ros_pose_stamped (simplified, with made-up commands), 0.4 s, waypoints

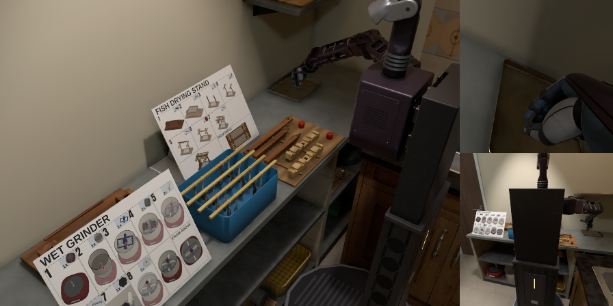R 587 -472 68, 0 0 -100, 89 -45 0, 1, tips 12 32 104, 20 46 105, 5 46 105, -8 33 55, -18 32 50. Base. Camera -299 1182 1079, 48 -64 -60, -79 -61 1
pose: {position: {x: 0.5869, y: -0.4719, z: 0.0682}, orientation: {x: 0.851, y: 0.525, z: 0.000, w: 0.002}}
gripper: {position: 0.0009}
thumb: {thumb_x: 0.0125, thumb_y: 0.0325, thumb_z: 0.1041}
index: {index_x: 0.0200, index_y: 0.0460, index_z: 0.1052}
middle: {middle_x: 0.0054, middle_y: 0.0459, middle_z: 0.1049}
ring: {ring_x: -0.0084, ring_y: 0.0334, ring_z: 0.0551}
little: {little_x: -0.0178, little_y: 0.0324, little_z: 0.0498}
base: {forward: 0.0000, left: 0.0000, turn_left: 0.000}

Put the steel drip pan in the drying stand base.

pose: {position: {x: 0.5853, y: -0.5170, z: 0.0356}, orientation: {x: 0.893, y: 0.451, z: -0.002, w: 0.000}}
gripper: {position: 0.0020}
thumb: {thumb_x: 0.0130, thumb_y: 0.0314, thumb_z: 0.1047}
index: {index_x: 0.0197, index_y: 0.0469, index_z: 0.1057}
middle: {middle_x: 0.0050, middle_y: 0.0462, middle_z: 0.1054}
ring: {ring_x: -0.0085, ring_y: 0.0342, ring_z: 0.0555}
little: {little_x: -0.0172, little_y: 0.0325, little_z: 0.0503}
base: {forward: -0.0002, left: 0.0002, turn_left: 0.000}
